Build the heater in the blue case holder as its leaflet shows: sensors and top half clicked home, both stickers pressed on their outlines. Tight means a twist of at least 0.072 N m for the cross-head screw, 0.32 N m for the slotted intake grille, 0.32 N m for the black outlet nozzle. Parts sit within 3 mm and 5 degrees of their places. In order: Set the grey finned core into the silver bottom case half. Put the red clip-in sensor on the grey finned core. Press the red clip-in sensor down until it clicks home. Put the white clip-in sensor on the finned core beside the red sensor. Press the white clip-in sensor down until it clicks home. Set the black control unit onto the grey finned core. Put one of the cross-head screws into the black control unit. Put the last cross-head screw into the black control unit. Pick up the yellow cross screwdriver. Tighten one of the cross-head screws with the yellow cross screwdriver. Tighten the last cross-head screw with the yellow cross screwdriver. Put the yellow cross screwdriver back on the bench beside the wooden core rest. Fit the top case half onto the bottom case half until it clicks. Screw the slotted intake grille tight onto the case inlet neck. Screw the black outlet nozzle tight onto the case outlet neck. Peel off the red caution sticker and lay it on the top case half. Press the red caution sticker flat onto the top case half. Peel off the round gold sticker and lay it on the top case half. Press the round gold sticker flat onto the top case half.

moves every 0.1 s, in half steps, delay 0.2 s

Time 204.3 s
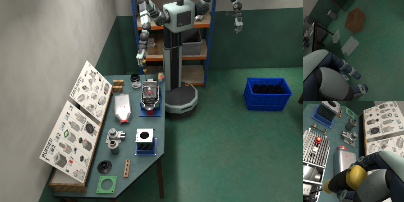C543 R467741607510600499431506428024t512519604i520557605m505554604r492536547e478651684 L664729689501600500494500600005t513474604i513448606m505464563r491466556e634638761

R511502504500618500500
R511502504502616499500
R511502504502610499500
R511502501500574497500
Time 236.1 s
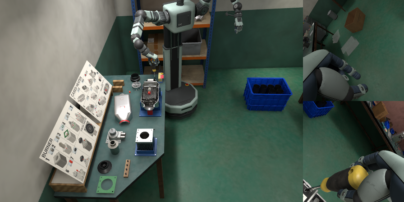C543 R487741603500600494600500494022t512520604i520558606m505552604r492536547e467672672 L664729689501600500494500600005t513474604i513448606m505464563r491466556e634638761

R494508505502614499500e505426555
R492506506502618499500e518434545
R495506507500618500500e535444531
R497506505500618500500t504521494
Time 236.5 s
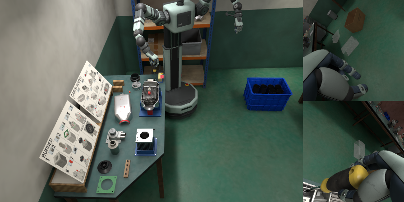C543 R487741603497600497575500434022t511520604i520558606m505552604r492536547e469657682 L664729689501600500494500600005t513474604i513448606m505464563r491466556e634638761

R498506507502618499500
R498506507502618499500
R498506507501618502500
R499506506501618502500
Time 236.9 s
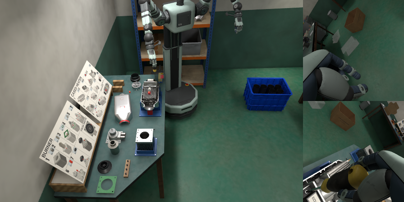C543 R487741604496600501498501400022t512520604i520558606m505552604r492536547e483649683 L664729689501600500494500600005t513474604i513448606m505464563r491466556e634638761

R501506507500618500500
R501506507500620500500
R499506506500620500500
R501506504500616500500
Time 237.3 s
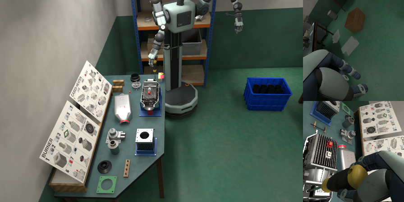C543 R487741605497600505423501437022t512520604i520558606m505552604r492536547e504654674 L665730689501600500494500600005t513474604i513448606m505464563r491466556e634638761

R501506504502602499500
R504506505502586499500
R505504503499574498500e550612463
R507494502499546498500
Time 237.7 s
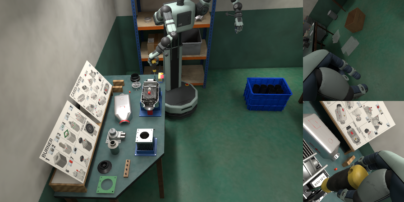C543 R487741605501600506401500512022t512520604i520558606m505552604r492536547e519674663 L665730689501600500494500600005t513474604i513448606m505464563r491466556e634638761

R502484503500514500500e514516499
R494484505500474500500e492454516
R493490508500438500500
R495494507500418500500
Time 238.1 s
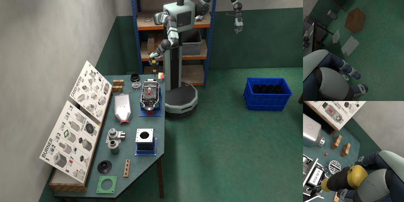C543 R488740604502600505406500535022t512520604i520558606m505552604r492536547e522677662 L665730689501600500494500600005t513474604i513448606m505464563r491466556e634638761

R497494502498402501500
R497498500498388501500
R499500498500384500500
R496500498500384500500
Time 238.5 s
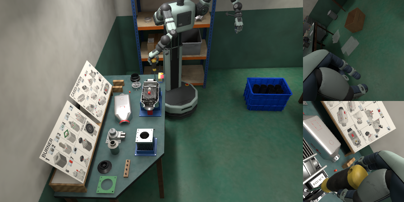C543 R487739605499600506405500470022t512520604i520558606m505552604r492536547e508656673 L665729689501600500494500600005t513474604i513448606m505464563r491466556e634638761

R496498498500384500500
R494498499500384500500
R494500499497384500500
R494500499497384500500
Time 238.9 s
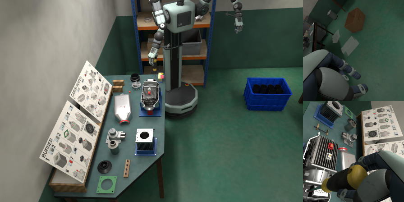C543 R487739604495600504462502408022t512520604i520558606m505552604r492536547e488647684 L665729689500600500494500600005t513474604i513448606m505464563r491466556e634638761

R495500497500384500500
R496500495501384502500
R497502500500384503500
R498500501498382501500
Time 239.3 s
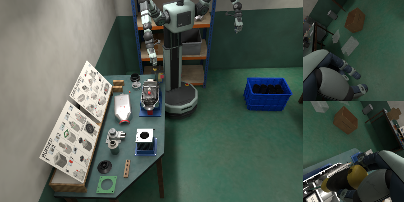C543 R487739603496600498545501411022t512520604i520558606m505552604r492536547e471654685 L664729689501600500494500600005t513474604i513448606m505464563r491466556e634638761

R500500503500382500500
R498500504501394502500
R495502504501438502500
R497500505500480500500
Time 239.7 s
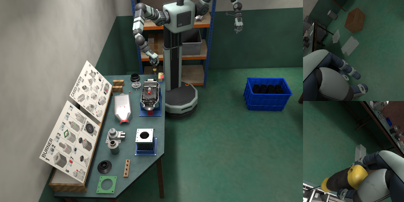C543 R488739603499600495597500478022t512520604i520558606m505552604r492536547e467669674 L664729689501600500494500600005t513474604i513448606m505464563r491466556e634638761

hold
hold
hold
hold
